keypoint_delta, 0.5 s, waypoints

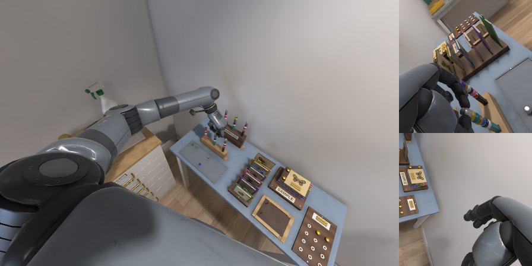R 708 197 -139, 1 96 -28, 13 28 95, 96, tips 17 -13 122, 29 106 123, 6 107 125, -18 107 121. L 91 601 452, 1 100 2, -78 -1 63, 2, tips 17 -33 107, 25 -57 109, 6 -45 63, -13 -42 57. Base. Head 22 53. Camera 1559, 0 80 60, 100 0 0

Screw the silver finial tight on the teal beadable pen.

R500500499500501502500500502t500500500i500500500m500500500r500500500 L502500498509499501490499497t501494497i500507497m500500500r500500500 B500500500 E500500
